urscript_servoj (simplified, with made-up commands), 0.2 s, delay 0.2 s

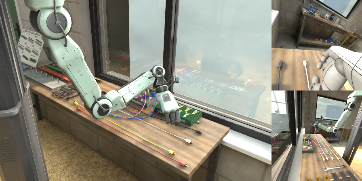R joints -23 16 93 -44 -112 102, 580 56 77, 18 -5 -98, -3 -100 5, 12, tips 22 35 128, 23 78 131, 8 52 89, -14 48 79. Torso joints 686. Base. Camera 182 -883 742, 19 88 -44, 98 -21 0
servoj([-0.4069, 0.2769, 1.6196, -0.7636, -1.9538, 1.7821])
rq_move(229)
set_thumb([0.022, 0.035, 0.128])
set_index([0.023, 0.078, 0.131])
set_middle([0.008, 0.052, 0.089])
set_ring([-0.014, 0.048, 0.079])
set_torso([0.686])
set_base([0.000, 0.000, 0.0000])

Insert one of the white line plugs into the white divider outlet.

servoj([-0.3074, 0.3871, 1.3271, -0.7093, -1.9429, 2.2948])
rq_move(228)
set_thumb([0.022, 0.034, 0.128])
set_index([0.023, 0.078, 0.130])
set_middle([0.007, 0.053, 0.089])
set_ring([-0.014, 0.049, 0.079])
set_base([0.000, 0.000, 0.0002])
